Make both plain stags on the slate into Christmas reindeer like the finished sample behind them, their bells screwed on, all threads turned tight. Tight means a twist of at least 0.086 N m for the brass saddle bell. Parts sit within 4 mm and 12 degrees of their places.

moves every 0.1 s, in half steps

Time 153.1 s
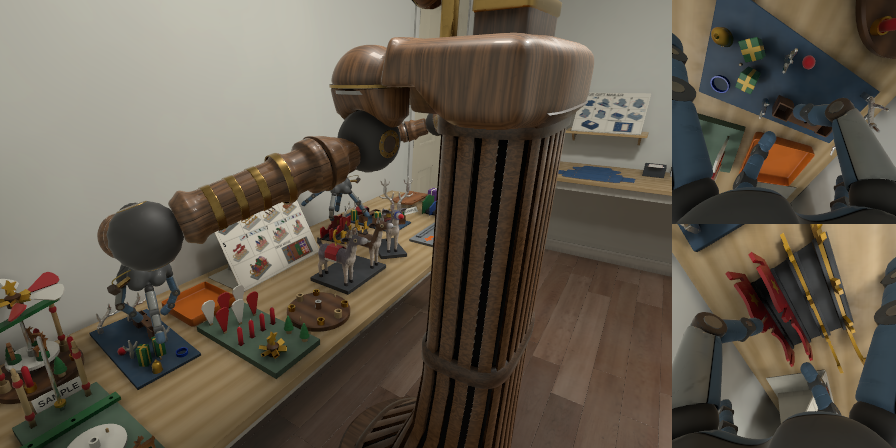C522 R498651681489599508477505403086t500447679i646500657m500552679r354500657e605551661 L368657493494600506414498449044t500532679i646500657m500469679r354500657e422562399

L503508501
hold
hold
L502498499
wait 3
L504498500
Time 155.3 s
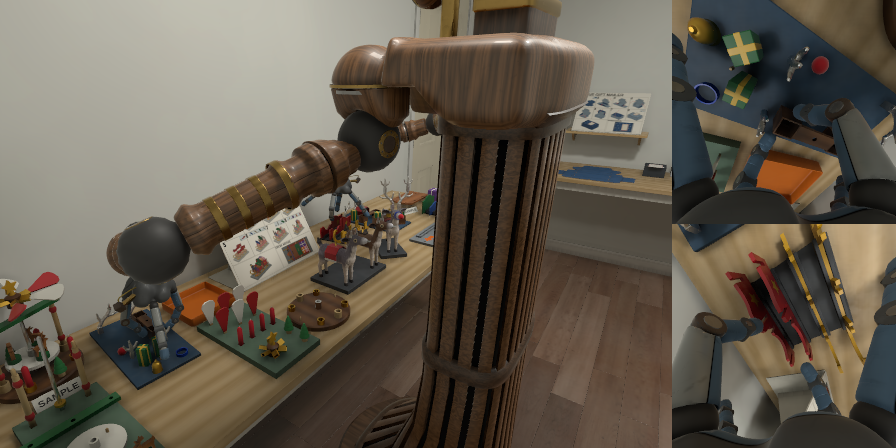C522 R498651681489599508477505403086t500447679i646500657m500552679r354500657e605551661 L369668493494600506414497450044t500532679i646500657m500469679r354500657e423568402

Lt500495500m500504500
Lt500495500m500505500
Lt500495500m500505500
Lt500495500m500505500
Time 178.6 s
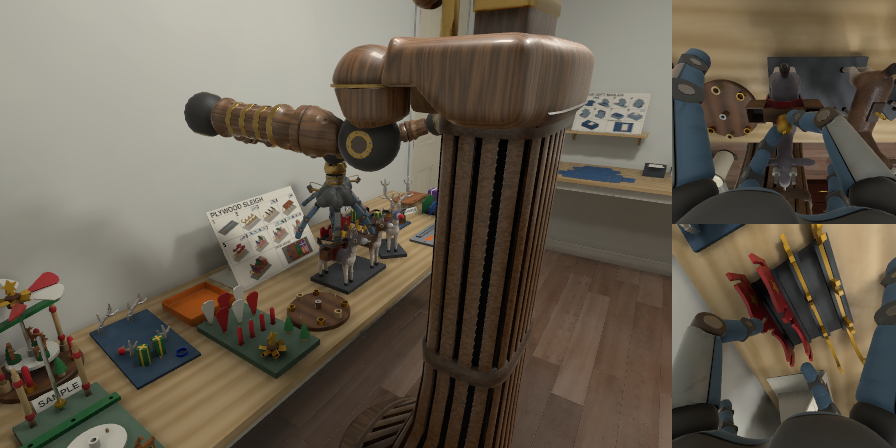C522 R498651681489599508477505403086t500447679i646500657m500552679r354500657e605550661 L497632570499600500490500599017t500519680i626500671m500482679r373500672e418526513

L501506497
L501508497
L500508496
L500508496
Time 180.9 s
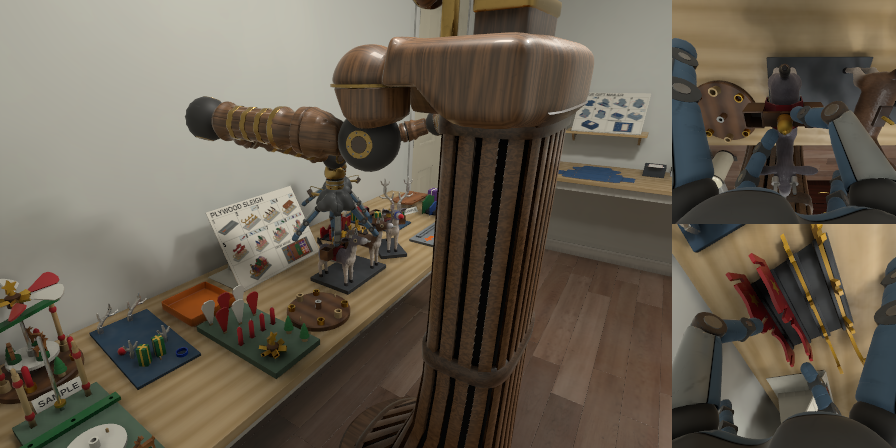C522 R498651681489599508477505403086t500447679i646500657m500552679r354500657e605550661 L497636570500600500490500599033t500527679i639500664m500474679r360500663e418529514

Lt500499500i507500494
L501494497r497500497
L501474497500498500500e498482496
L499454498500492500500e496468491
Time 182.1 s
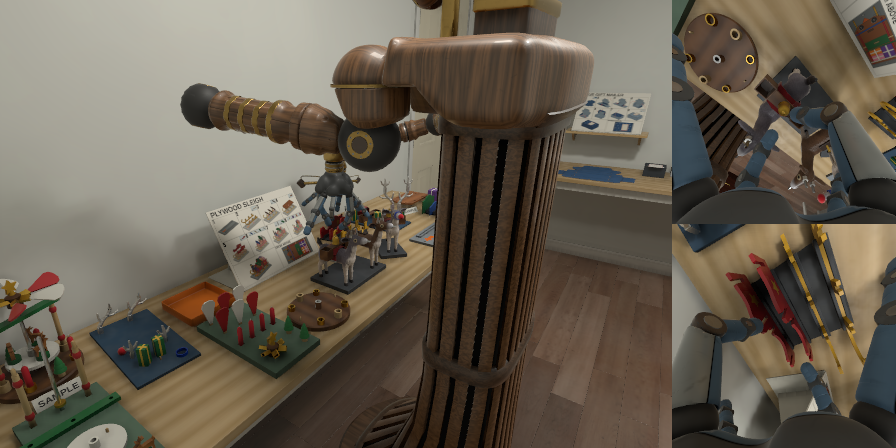C522 R498651681489599508477505403086t500447679i646500657m500552679r354500657e605550661 L497622570500600500417500555032t500526679i646500658m500474679r357500661e417521511

L501494497500432500500e500502500
L501494497500430500500
L501494497500430500500r497500497e501502502
L501494497500430500500
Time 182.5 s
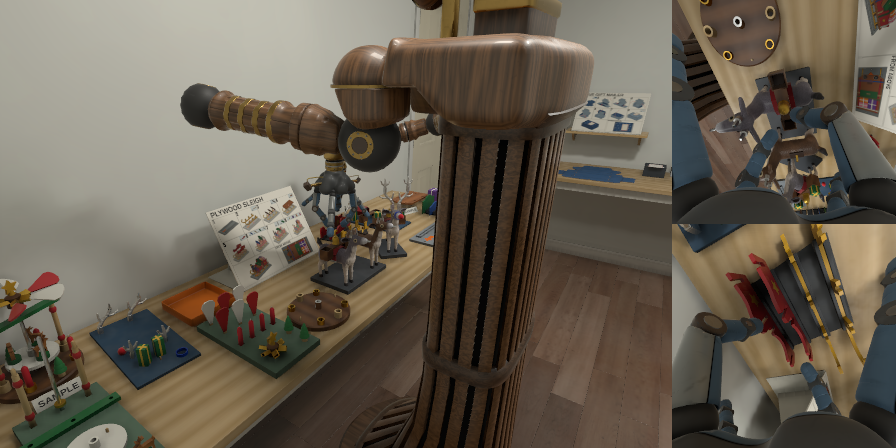C522 R498651681489599508477505403086t500447679i646500657m500552679r354500657e605550661 L497621570500600500401500512032t500526679i646500658m500474679r358500661e417521511

L501494497500430500500e500500500
L501494497500430500500r497500497
L499494498500432500500e499500498
L499494498500432500500r497500497
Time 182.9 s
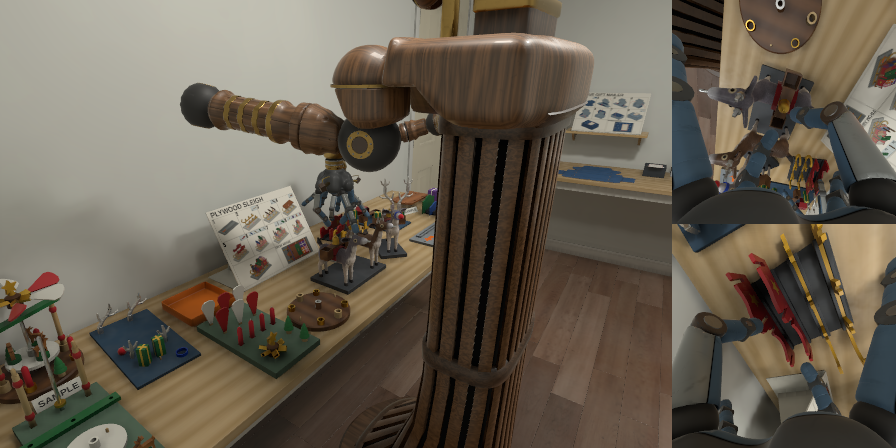C522 R498651681489599508477505403086t500447679i646500657m500552679r354500657e605550661 L497619571500600499409500458032t500526679i646500658m500474679r360500663e417520511

L501494497500430500500r494500494e500500500
L501494497500430500500
L501494497500430500500
L501496497500430500500e500498500
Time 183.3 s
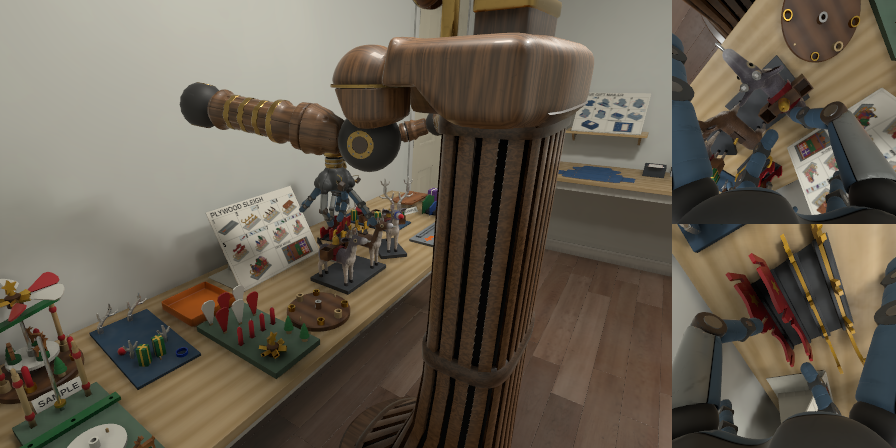C522 R498651681489599508477505403086t500447679i646500657m500552679r354500657e605550661 L497618571500600499449500414032t500526679i646500658m500474679r360500663e417520510

L499494498500432500500
L499494498500432500500
L500494496500430500500e499498498
L501494497500430500500
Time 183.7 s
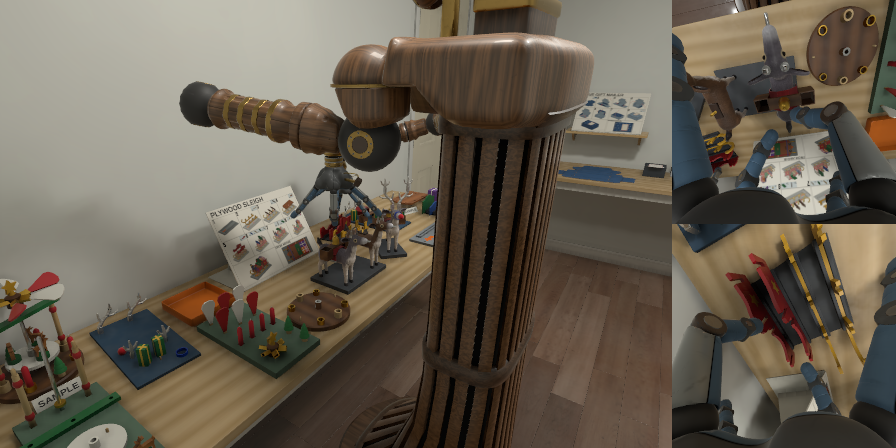C522 R498651681489599508477505403086t500447679i646500657m500552679r354500657e605550661 L497617571500600499501499400032t500526679i646500658m500474679r360500663e417519510

L501494497500430500500
L501494497500432500500e500498500
L501494497500434500500
L501496497500438500500
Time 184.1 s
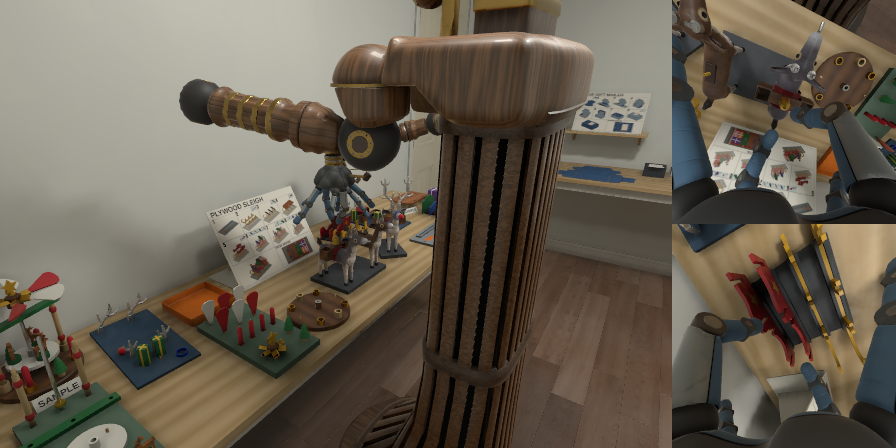C522 R498651681489599508477505403086t500447679i646500657m500552679r354500657e605550661 L497616571501600499551499414032t500526679i646500658m500474679r360500663e417518510

L499502498500454500500e500502500
L499508498501470502500
L501508497501484502500
hold
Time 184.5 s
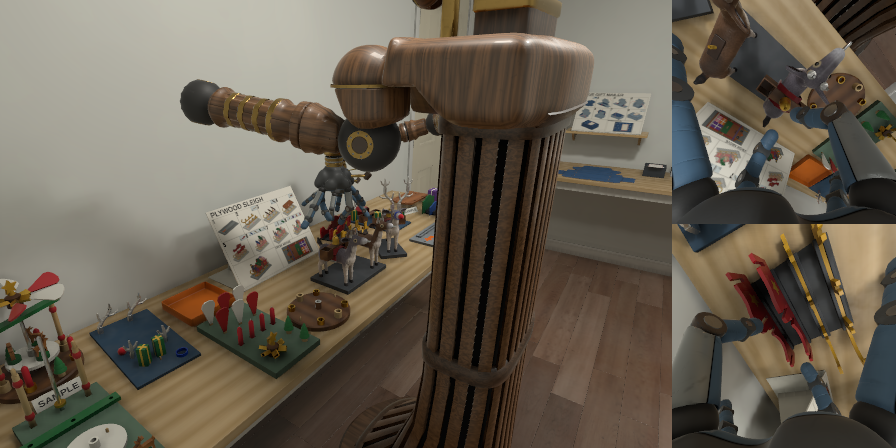C522 R498651681489599508477505403086t500447679i646500657m500552679r354500657e605550661 L497618571500600500572500431032t500526679i646500658m500474679r360500663e418519511

hold
hold
Lt500504501i499500501m500496501r496500496
Lt500524507i491500508m500476507r504500503
Lt500549508i478500515m500446507r516500510
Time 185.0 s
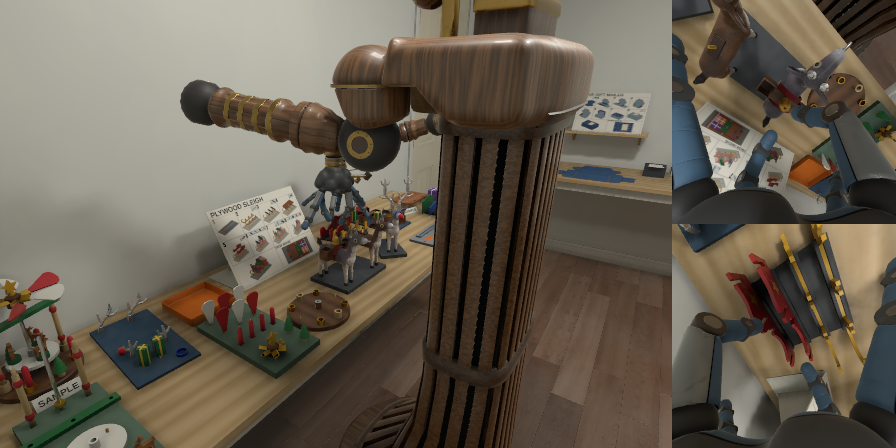C522 R498651681489599508477505403086t500447679i646500657m500552679r354500657e605550661 L497618571500600500572500430045t500533681i644500659m500468681r362500664e418519511

Lt500566501i469500518m500432501r525500513
Lt500557494i472500514m500443495r518500509
Lt500534493m500463492
Lt500516495i493500503r506500501
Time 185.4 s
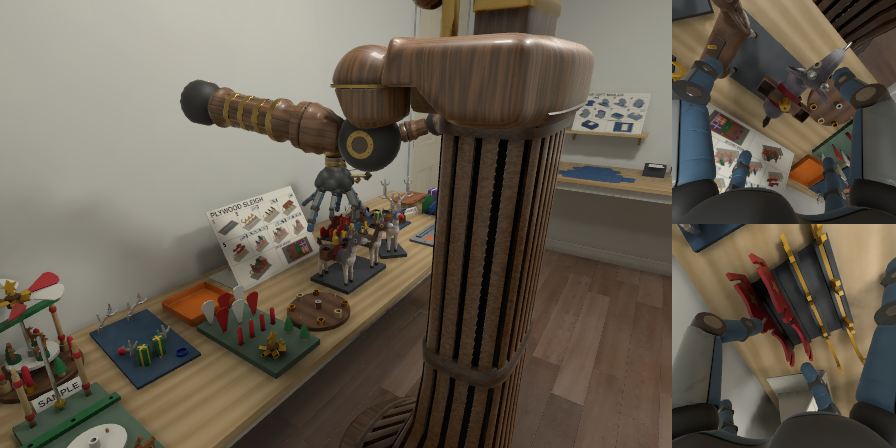C522 R498651681489599508477505403086t500447679i646500657m500552679r354500657e605550661 L497618571500600500572500430185t500603681i612500678m500398682r386500678e418519511

Lt500508498
hold
Lt500498499i498500500m500501499r502500500
Lt500486500i492500500m500507500r507500500
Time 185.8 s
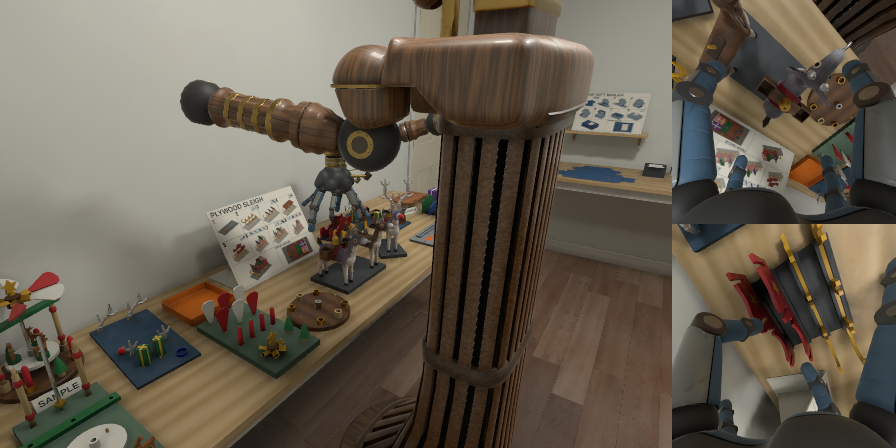C522 R498651681489599508477505403086t500447679i646500657m500552679r354500657e605550661 L497618571500600500572500430195t500610679i609500679m500391679r391500679e418519511

Lt500488500i488500500m500512500r512500500
Lt500490500i488500500m500512500r511500500
Lt500495500i489500500m500511500r511500500
Lt500495500i489500500m500511500r511500500
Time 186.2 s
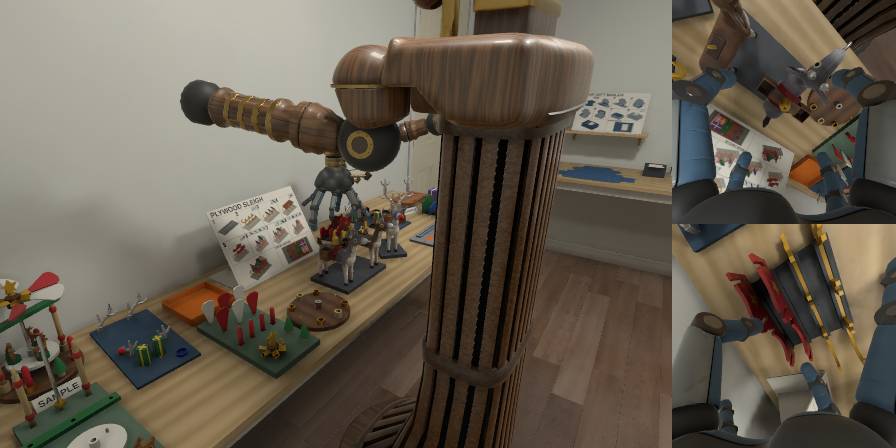C522 R498651681489599508477505403086t500447679i646500657m500552679r354500657e605550661 L497618571500600500572500430170t500595679i595500679m500406679r404500679e418519511

Lt500496500i488500500m500511500r511500500
Lt500494500i488500500m500511500r511500500
Lt500493500i488500500m500511500r511500500
Lt500492500i488500500m500511500r511500500
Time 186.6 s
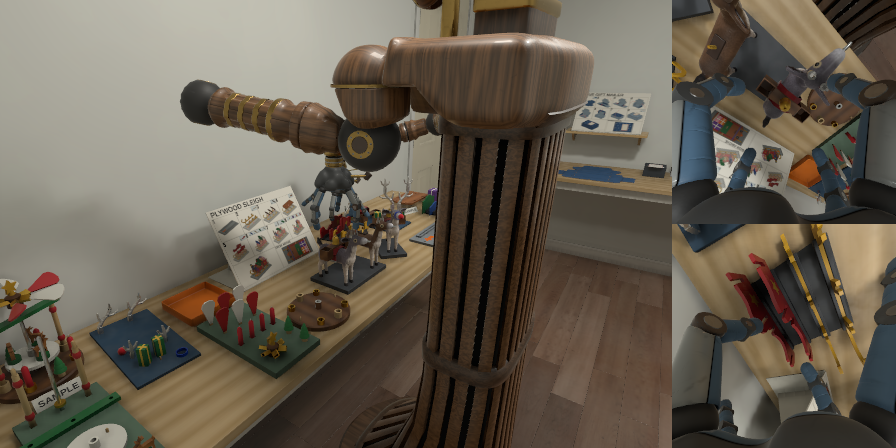C522 R498651681489599508477505403086t500447679i646500657m500552679r354500657e605550661 L497618571500600500572500430152t500590679i582500679m500417679r416500679e418519511

Lt500492500i488500500m500511500r511500500
Lt500491500i488500500m500512500r512500500
Lt500491500i488500500m500512500r512500500
Lt500491500i488500500m500512500r512500500
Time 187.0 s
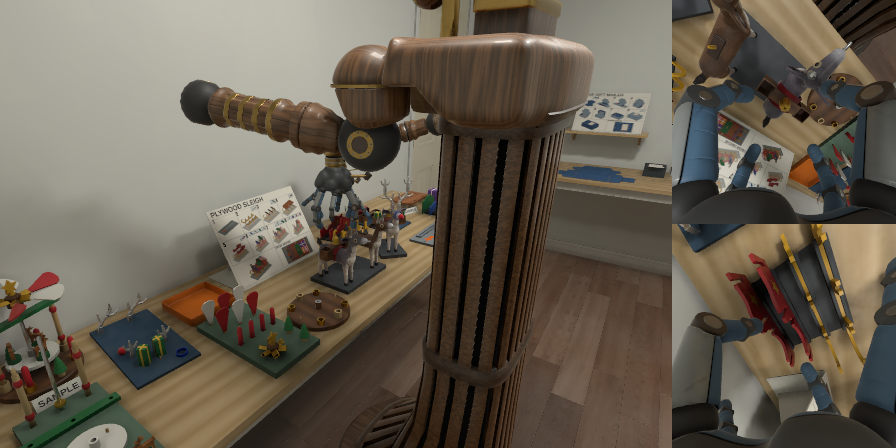C522 R498651681489599508477505403086t500447679i646500657m500552679r354500657e605550661 L497618571500600500572500430125t500577679i566500679m500433679r432500679e418519511

Lt500491500i488500500m500512500r512500500
Lt500489500i488500500m500512500r512500500
Lt500489500i488500500m500513500r513500500
Lt500488500i488500500m500513500r513500500
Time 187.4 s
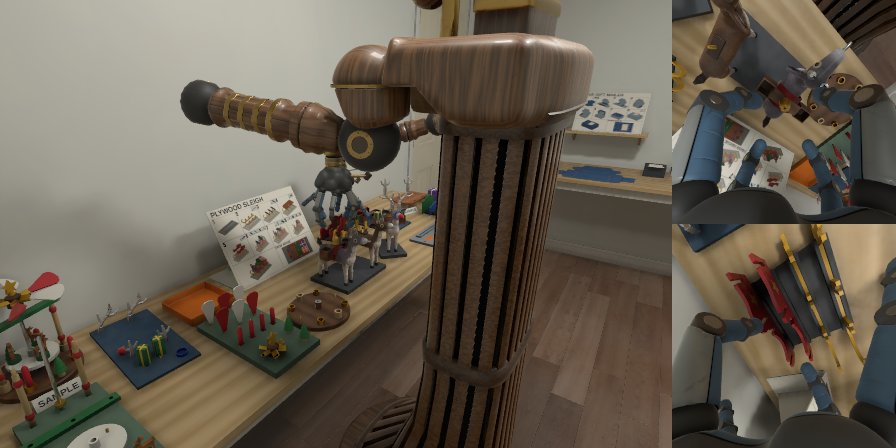C522 R498651681489599508477505403086t500447679i646500657m500552679r354500657e605550661 L497618571500600500572500430098t500565679i552500679m500447679r446500679e418519511

Lt500487500i488500500m500513500r513500500
Lt500487500i487500500m500513500r513500500
Lt500487500i487500500m500513500r513500500
Lt500487500i487500500m500513500r513500500
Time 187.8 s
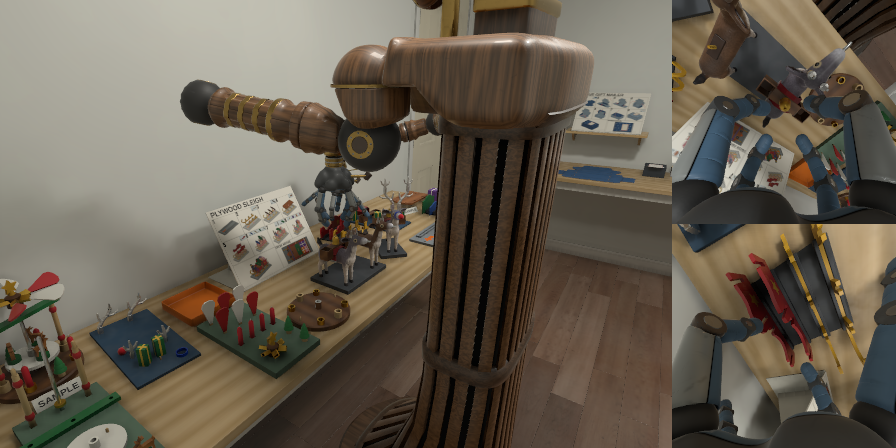C522 R498651681489599508477505403086t500447679i646500657m500552679r354500657e605550661 L497618571500600500572500430067t500549679i538500679m500462679r461500679e418519511

Lt500486499i487500499m500513499r513500499
Lt500486499i494500499m500507499r507500499
Lt500487499i495500499m500506499r506500499
Lt500494500i499500500m500501500r501500500
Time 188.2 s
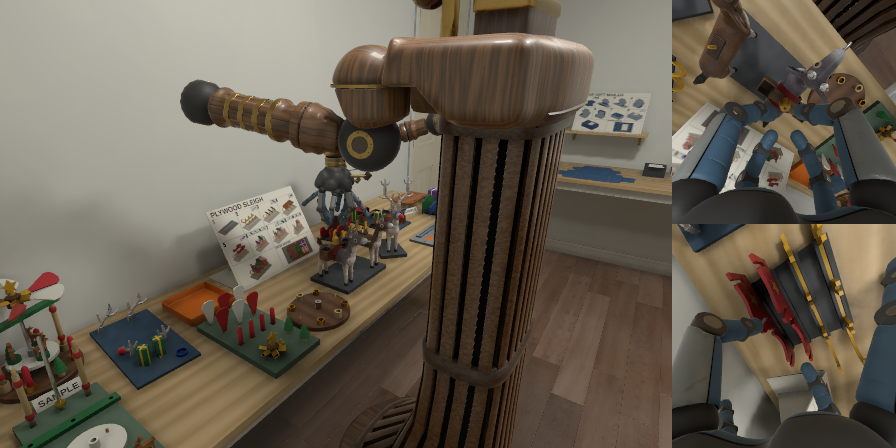C522 R498651681489599508477505403086t500447679i646500657m500552679r354500657e605550661 L497618571500600500572500430038t500531679i527500679m500473679r472500679e418519511

Lt500499499i493500498m500507498r507500498
Lt500498500i498500500m500501500r502500500
Lt500499500i499500500m500501500r501500500
Lt500496499i497500498m500503498r503500498
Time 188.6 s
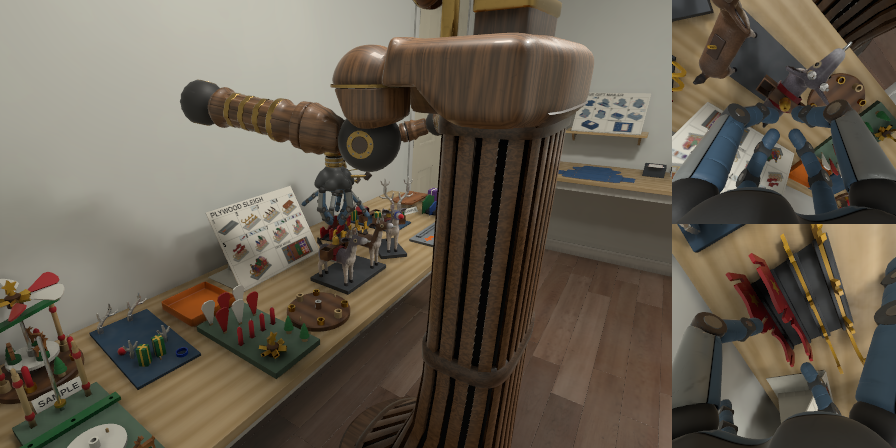C522 R498651681489599508477505403086t500447679i646500657m500552679r354500657e605550661 L497618571500600500572500430032t500528678i524500678m500476678r476500678e418519511

Lt500498501i501500501m500499501r499500501
Lt500499500i499500500m500501500r501500500
Lt500501501i503500502m500497502r498500502
Lt500498500
Lt500498500
hold
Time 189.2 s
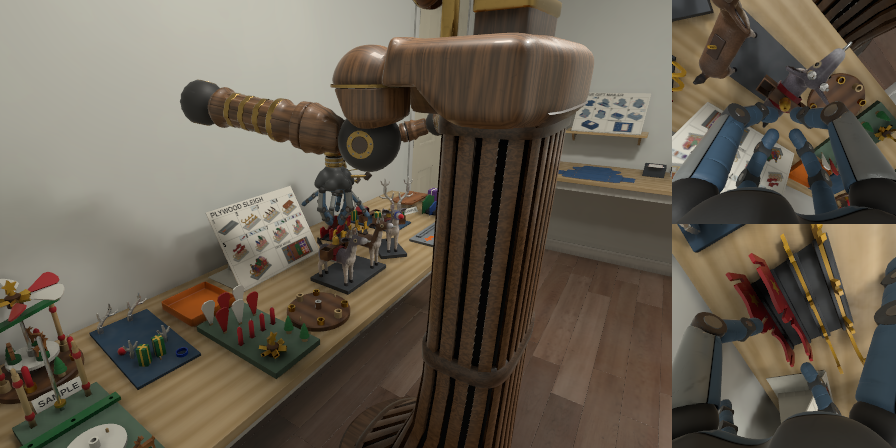C522 R498651681489599508477505403086t500447679i646500657m500552679r354500657e605550661 L497618571500600500572500430030t500526679i524500679m500476679r475500679e418519511

hold
L499512494
L499526494502498499500
L499530494
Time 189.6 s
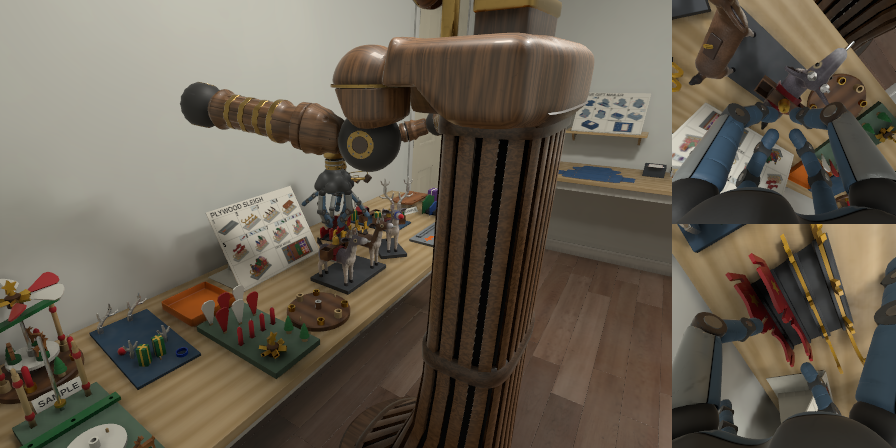C522 R498651681489599508477505403086t500447679i646500657m500552679r354500657e605550661 L497621571500600500572500431030t500525679i525500679m500475679r475500679e417521511

L500526496
L500514496
L500504496
hold
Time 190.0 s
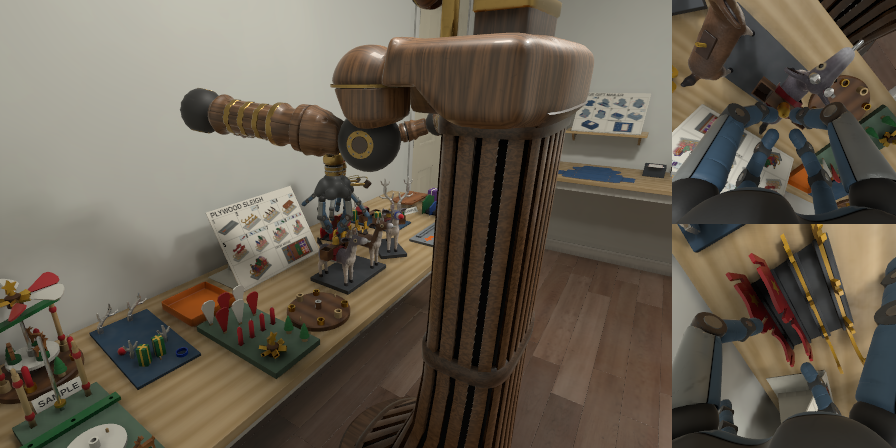C522 R498651681489599508477505403086t500447679i646500657m500552679r354500657e605550661 L497624570500600500572500431030t500525679i525500679m500475679r475500679e417523511

L501500497
hold
hold
L501512497e502504505
L501528497e504514509
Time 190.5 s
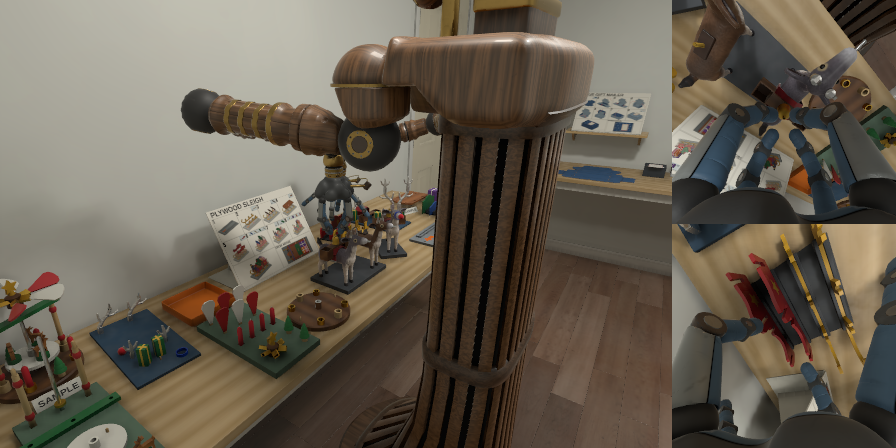C522 R498651681489599508477505403086t500447679i646500657m500552679r354500657e605550661 L497627571500600500572500431030t500525679i525500679m500475679r475500679e417524511

L501536497
L501536497
L500528496
L500520496
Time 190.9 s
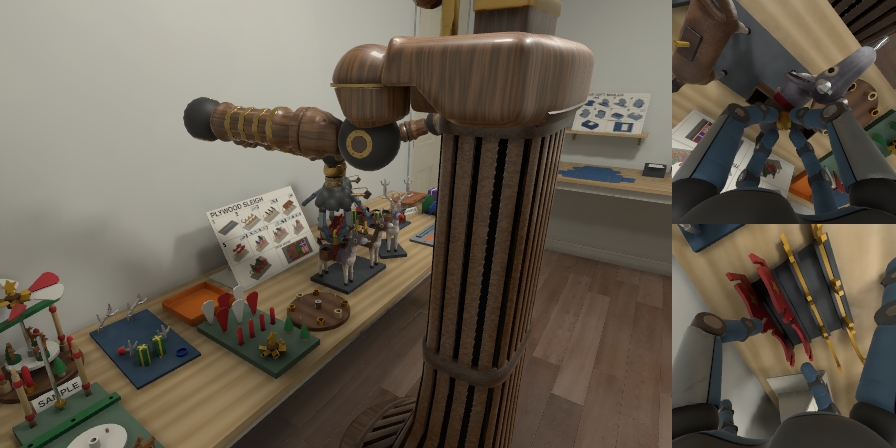C522 R498651681489599508477505403086t500447679i646500657m500552679r354500657e605550661 L497634570501600500572500431030t500525679i525500679m500475679r475500679e417529513

L501510497
hold
hold
L500500496
L500500496501502502500t500501501
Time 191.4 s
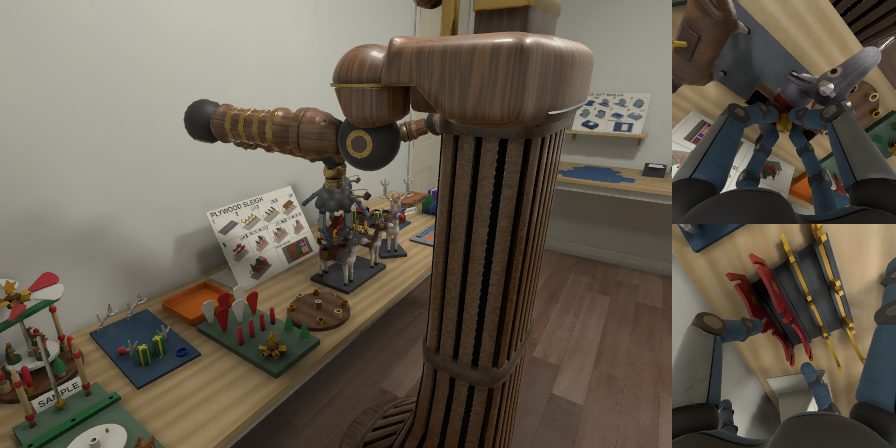C522 R498651681489599508477505403086t500447679i646500657m500552679r354500657e605550661 L497635571501600500572499431029t500524678i525500679m500475679r475500679e417530513

hold
Lt500498501i497500500m500503500r504500500
Lt500495500i495500500m500506500r506500500
Lt500494500i494500500
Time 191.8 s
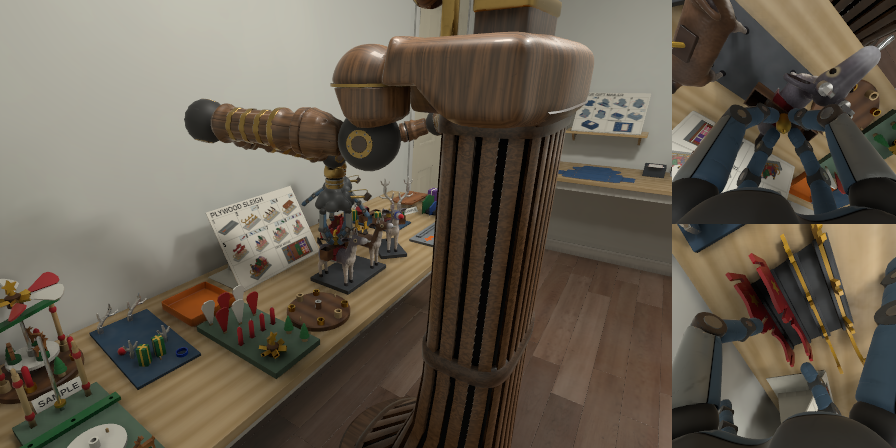C522 R498651681489599508477505403086t500447679i646500657m500552679r354500657e605550661 L497635570500600500572500431023t500521679i522500679m500478679r479500680e418530513

Lt500494499i494500499m500506499r506500499
Lt500494499i494500499m500506499r506500499
Lt500498499i498500499m500502499r502500499
Lt500495497i493500496m500507496r506500496
Lt500492496i489500494m500511494r511500494
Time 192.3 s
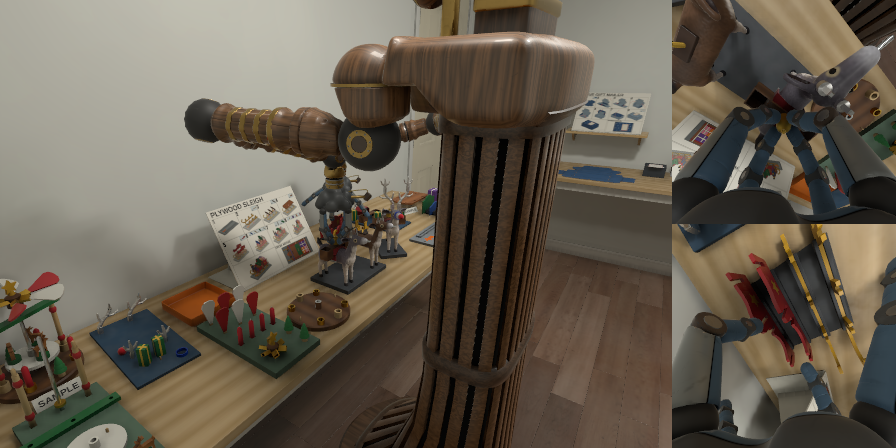C522 R498651681489599508477505403086t500447679i646500657m500552679r354500657e605550661 L497635570500600500572500430019t500519680i520500680m500480680r481500680e418530513

Lt500491495i487500493m500513493r513500493
Lt500491495
hold
Lt500493496i489500495m500511495r510500495
L499498498500506500500t500494497i491500496m500509496r508500496
L499498498500538500500e501490502
